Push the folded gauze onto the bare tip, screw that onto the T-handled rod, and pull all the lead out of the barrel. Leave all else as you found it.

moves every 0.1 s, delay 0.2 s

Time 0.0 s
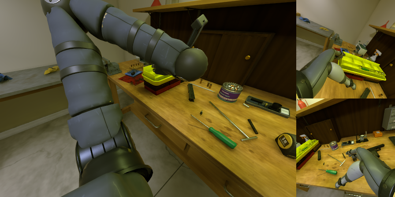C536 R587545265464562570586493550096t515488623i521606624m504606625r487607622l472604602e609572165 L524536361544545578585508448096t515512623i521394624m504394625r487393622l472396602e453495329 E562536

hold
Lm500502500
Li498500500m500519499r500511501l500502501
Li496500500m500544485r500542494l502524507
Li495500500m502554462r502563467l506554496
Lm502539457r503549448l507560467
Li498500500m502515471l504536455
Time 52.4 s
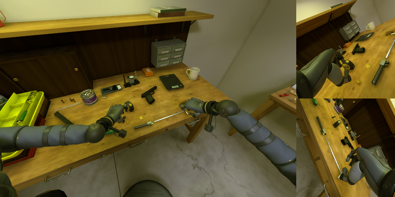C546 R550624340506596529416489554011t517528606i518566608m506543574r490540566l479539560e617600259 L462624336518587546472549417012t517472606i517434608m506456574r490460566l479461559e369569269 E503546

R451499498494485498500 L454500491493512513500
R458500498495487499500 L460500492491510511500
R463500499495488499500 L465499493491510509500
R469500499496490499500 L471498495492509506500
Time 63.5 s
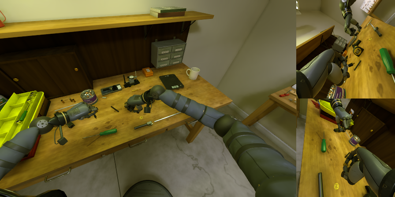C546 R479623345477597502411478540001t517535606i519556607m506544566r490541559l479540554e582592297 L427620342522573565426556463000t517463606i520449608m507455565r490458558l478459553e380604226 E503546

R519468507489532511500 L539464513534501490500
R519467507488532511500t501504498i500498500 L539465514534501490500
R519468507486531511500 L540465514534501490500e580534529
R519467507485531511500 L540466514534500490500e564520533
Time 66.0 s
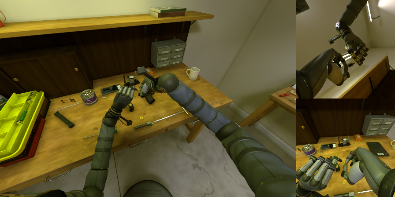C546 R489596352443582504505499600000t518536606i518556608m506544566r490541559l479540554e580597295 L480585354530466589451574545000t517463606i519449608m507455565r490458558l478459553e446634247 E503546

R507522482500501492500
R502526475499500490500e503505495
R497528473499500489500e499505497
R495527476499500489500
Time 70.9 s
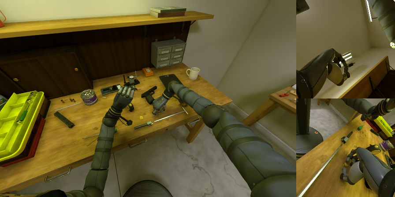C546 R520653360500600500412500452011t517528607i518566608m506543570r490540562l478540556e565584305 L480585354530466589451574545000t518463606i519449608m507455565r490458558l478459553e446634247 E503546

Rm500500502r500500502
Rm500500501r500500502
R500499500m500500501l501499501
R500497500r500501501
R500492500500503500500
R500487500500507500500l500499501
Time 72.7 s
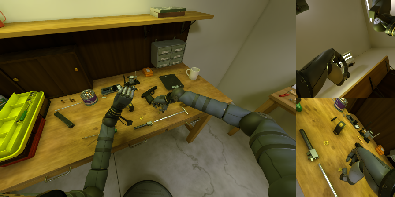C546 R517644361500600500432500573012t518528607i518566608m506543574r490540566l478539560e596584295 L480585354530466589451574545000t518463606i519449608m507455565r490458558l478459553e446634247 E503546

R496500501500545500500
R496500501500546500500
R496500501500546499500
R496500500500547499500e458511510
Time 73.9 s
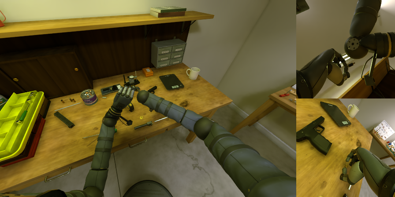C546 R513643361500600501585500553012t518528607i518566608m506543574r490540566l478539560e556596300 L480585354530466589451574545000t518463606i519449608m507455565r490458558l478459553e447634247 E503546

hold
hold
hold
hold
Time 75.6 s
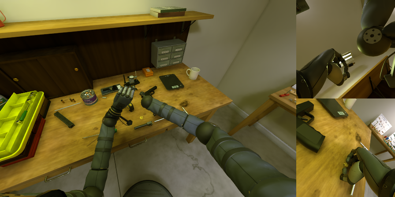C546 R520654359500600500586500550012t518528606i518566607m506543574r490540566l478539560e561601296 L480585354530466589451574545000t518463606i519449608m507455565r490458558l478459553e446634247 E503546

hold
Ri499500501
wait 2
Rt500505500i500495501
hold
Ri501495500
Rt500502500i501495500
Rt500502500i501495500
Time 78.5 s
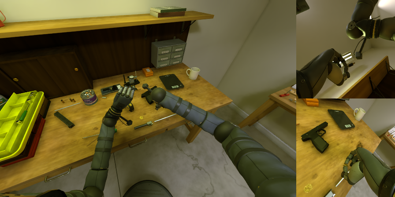C546 R518629356477597502560513579001t517534606i519556608m506544567r490541559l478540553e582596294 L480585354530466589451574545000t518463606i519449608m507455565r490458558l478459553e446634247 E503546

R493455491511473518500
R491456492513475517500
R485461493512479515500
R477468495509485511500
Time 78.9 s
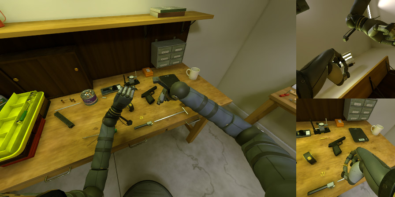C546 R514609352453588503521508597001t517534606i519556608m506544567r490541559l478540553e597594288 L480585354530466589451574545000t518463606i519449608m507455565r490458558l478459553e446634247 E503546

R468477499505491507500
R461483501
R461489502e470496520
R465493502e473496517
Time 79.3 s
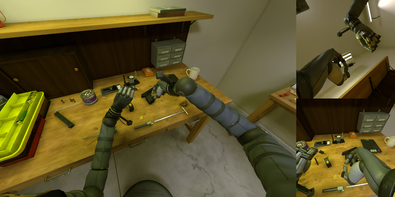C546 R501598351443582503505500600001t517534606i519556608m506544567r490541559l478540553e593593291 L480585354530466589451574545000t518463606i519449608m507455565r490458558l478459553e446634247 E503546

R474496501
R484498501
R493499500
hold
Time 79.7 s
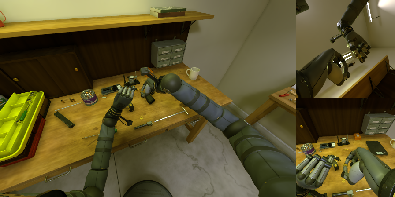C546 R490596352443582503506501600001t517534606i519556608m506544567r490541559l478540553e583592297 L480585354530466589451574545000t518463606i519449608m507455565r490458558l478459553e447634247 E503546

R500501500
R500501500
hold
hold
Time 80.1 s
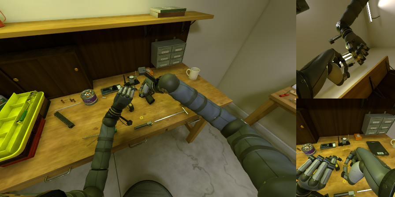C546 R489596352443582503506501600001t517534606i519556608m506544567r490541559l478540553e583592297 L480585354530466589451574545000t518463606i519449608m507455565r490458558l478459553e446634247 E503546

hold
R500499502501500501500
R500499504501499501500
R500500506
R500500506
R498499503
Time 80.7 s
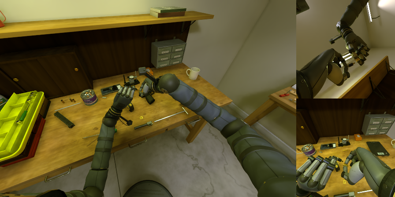C546 R489596352442581503505500600001t517534606i519556608m506544567r490541559l478540553e583592297 L480585354530466589451574545000t518463606i519449608m507455565r490458558l478459553e446634247 E503546

R497498500
R495496499
R494496499
R495497500
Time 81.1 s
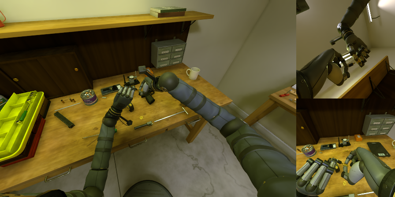C546 R488596354442581503505500600001t517534606i519556608m506544567r490541559l478540553e582592297 L480585354530466589451574545000t518463606i519449608m507455565r490458558l478459553e446634247 E503546

R497498500
R499498500
hold
hold
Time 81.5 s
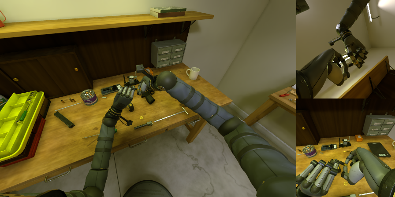C546 R486594354442581503505500600001t517534606i519556608m506544567r490541559l478540553e580591298 L480585354530466589451574545000t518463606i519449608m507455565r490458558l478459553e446634247 E503546

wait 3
R499499500
R498498500
R496497499
R495497499
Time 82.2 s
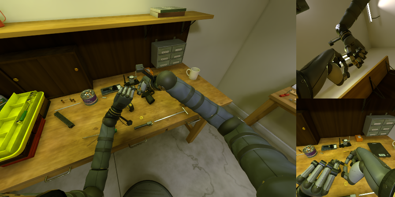C546 R486594354442581503505500600001t517534606i519556608m506544567r490541559l478540553e580591299 L480585354530466589451574545000t518463606i519449608m507455565r490458558l478459553e446634247 E503546

R495497500
R497498500
hold
hold
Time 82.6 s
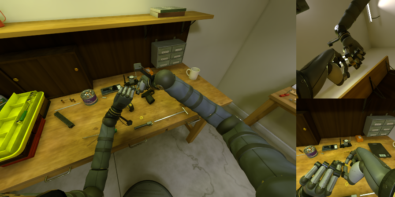C546 R484593354442581503505500600000t517534606i519556608m506544567r490541559l478540553e578591299 L480585354530466589451574545000t518463606i519449608m507455565r490458558l478459553e446634247 E503546

hold
hold
Rt502503499m500501499r500501500
hold
hold
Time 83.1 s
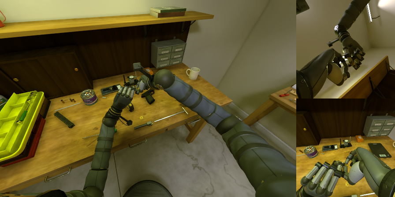C546 R484593354442581503505500600001t517534606i519556608m506544567r490541559l478540553e578591299 L480585354530466589451574545000t518463606i519449608m507455565r490458558l478459553e446634247 E503546

hold
R499499500
hold
hold
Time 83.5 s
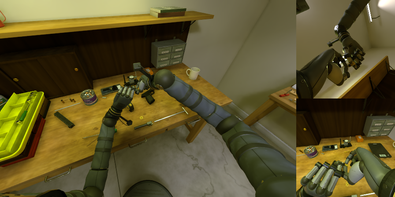C546 R484593354442581503505500600001t518534606i519556608m506545566r490542559l478540553e578591299 L480585354530466589451574545000t518463606i519449608m507455565r490458558l478459553e446634247 E503546

hold
Rt501505498i501495497
R499500499t501509496i502492495r500500499
Rt501510495i502491494m500500498r500501498l500501499
R498499500i502490494l500501498
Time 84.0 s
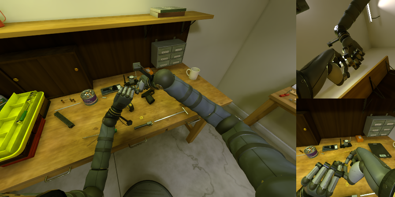C546 R484592354442581503505500600000t518535606i519556607m506545566r490542559l478540553e578590300 L480585354530466589451574545000t518463606i519449608m507455565r490458558l478459553e446634247 E503546

R497498500m500500498r499501498 Lt499497499
R496497500
R496497499
R496497499
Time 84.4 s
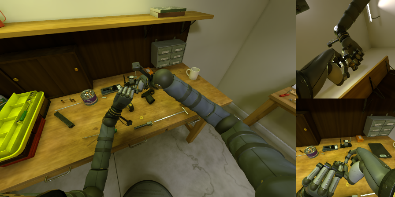C546 R483592354442581503505500600000t517536605i521555607m507545564r490543557l478541552e577590300 L480585354530466589451574545000t517463606i519449607m507455565r490458558l478459553e446634247 E503546

R497498499501499501500
hold
hold
Rt503508497i499490494m500501499r500500499
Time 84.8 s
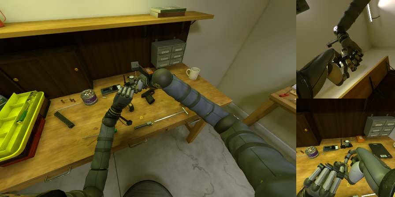C546 R482592354441581503505499600000t517536606i522555607m507545564r489543557l478541551e577590300 L480585354530466589451574545000t516463606i519449607m507455565r490458558l478459553e446634247 E503546

Lt502496499i501506497m500500499r500500499l501500499
hold
Lm500500498r500499498
hold
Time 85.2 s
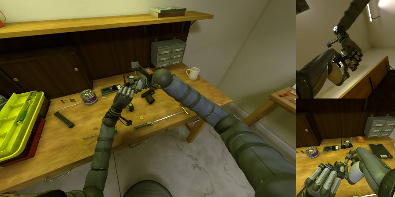C546 R482591354441581503504499600000t517536606i520555608m506546563r490543556l478541551e576590300 L480585354530466589451574545000t517463607i519449608m507455565r490458557l479459552e446634247 E503546

hold
Rt502504498i500495497
Rt500501500i500499500
Rt500498500i500501500
Rt500497500i500502500
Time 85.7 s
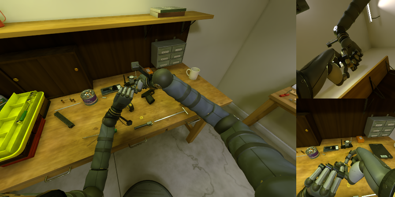C546 R482591354441581503504499600000t517536606i520556608m506546563r490543556l478541551e576590300 L480585354530466589451574545000t517463607i519449608m507455563r490457556l479459552e446634247 E503546

Rt500496501i500503499 Lt501496499i501504497m500500501r499500500
Rt500493501i499509499m500499503r500499502l500500502
Rt500495500i499509499m500499506r501497503l500499504 Lm500500502r500501501l500500501
Ri498506500r500498506l500499503
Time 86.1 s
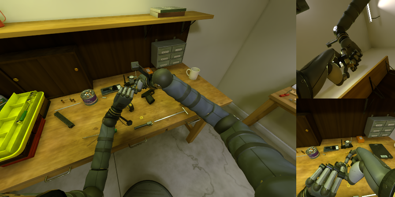C546 R482591354441581503504499600005t517532607i520559608m506545563r490543556l478541551e576590300 L480585354530466589451574545000t517463607i519449608m507455564r490457556l479459552e446634247 E503546

Ri498501501m500500506l501499504
Ri499499500m500499505r500500503
R501499500i500499500m500499505r500500502
Rr500500502l500500502
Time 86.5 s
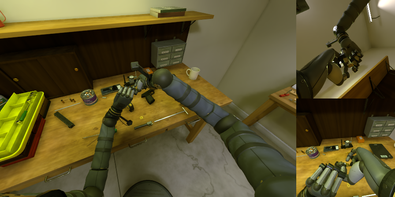C546 R482591354441581503504499600012t517528606i517567608m507544570r490540562l478540556e576590300 L480585354530466589451574545000t517463607i519449608m507455565r490458557l478459552e446634247 E503546

R503495500r500500502
R507491499r500500502
R516487499
R527484498r500500501l501499501
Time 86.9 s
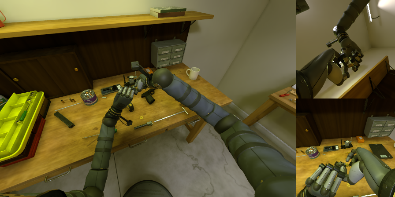C546 R483590354441581503504499600012t517528606i518566608m506543574r490540565l478540558e577589300 L480585354530466589451574545000t517463607i519449608m507455565r490458558l478459553e446634247 E503546

R537488497500499498500e530492493
R544500496501498496500e537495487
R544516494502496493500e539501480
R540532491503494490500
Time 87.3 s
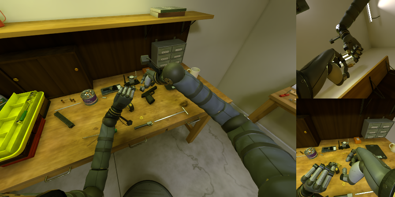C546 R495585353443582503504499600012t517528606i518566608m506543574r490540566l479539559e589587297 L480585354530466589451574545000t517463607i519449608m507455565r490458558l478459553e446634247 E503546

R535543489503492487500
R532550489503492486500
R531551489503491486500 Lt502496498r500500501
R530552489503491485500
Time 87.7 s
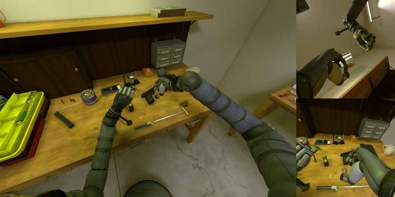C546 R512600349456590502494495600012t517528606i518566608m506543574r490540566l479539560e603590286 L480585354530466589451574545000t517463607i519449608m507455565r490458558l478459553e446634247 E503546

R524552489503490485500
R513552488502490484500e507505489
R498550487501490484500
R483547488501489484500
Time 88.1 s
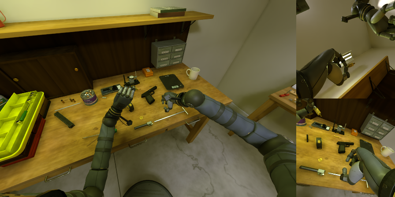C546 R524622344476597501478493597012t517528606i518566608m506543574r490540566l479539560e609593278 L480585354530466589451574545000t517463607i519449608m507455565r490458558l478459553e446634247 E503546

R477539489500490487500
R481527492500494490500
R489516496500497494500
Lt501495498m500500499r500499498l500500499
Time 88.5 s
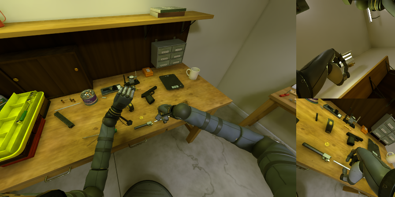C546 R519641339497600500464499593012t517528606i518566608m506543574r490540566l479539560e602598281 L480585354530466589451574545000t518463607i519449608m507455565r490458558l478459553e447634247 E503546

R500501499
hold
Lm500500498l500500499
hold
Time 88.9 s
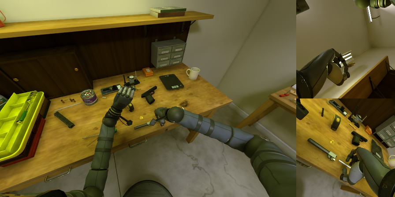C546 R517644338500600500462500593012t517528606i518566608m506543574r490540566l479539560e600599281 L480585354530466589451574545000t518463607i519449608m507455564r490457557l478459552e446634247 E503546

hold
L500501499500501504500
L500503498499503509500
L499503498499505513500
L498503499498505514500
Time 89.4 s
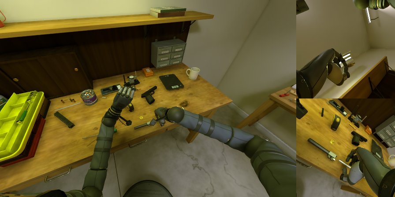C546 R517644338500600500462500593012t517528606i518566608m506543574r490540566l479539560e600599281 L480585354533468589447571546000t518463607i519449608m507455563r490457556l478459551e442634247 E503546

L498504499497505516500
L497504499497504518500e453490509
R500500500 L495503500495503520500
L493503500494503521500
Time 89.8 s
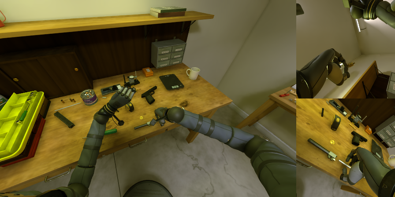C546 R517644338500600500462500593012t517528606i518566608m506543574r490540566l479539560e600599281 L480588354546480587435559548000t518463607i519449608m507455563r490457556l478459551e426631251 E503546

L490502501493501522500
L488502502492499523500
L485501503491496523500
L482501504490493523500
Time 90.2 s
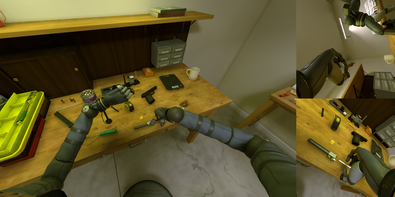C546 R517644338500600500462500593012t517528606i518566608m506543574r490540566l479539560e600599281 L476590354549505587419540544000t518463607i519449608m507455563r490457556l478459551e402621257 E503546

L478500504490490523500
L474499505490488523500
L471498506491485521500
R501500501 L468497507492481520500
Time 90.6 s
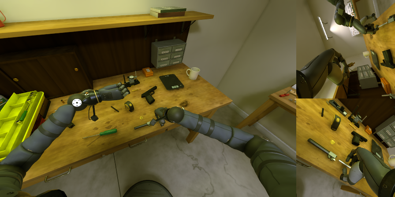C546 R517644338500600500462500593012t517528606i518566608m506543574r490540566l479539560e600599281 L467591356531531590405514528000t518463607i519449608m507455563r490457556l478459551e380598263 E503546

R502502503 L466496507494478519500
R504505506 L463494507495476517500
R506509511500501500500 L462493507497474515500
R508512515 L461493506500472513500e508506510
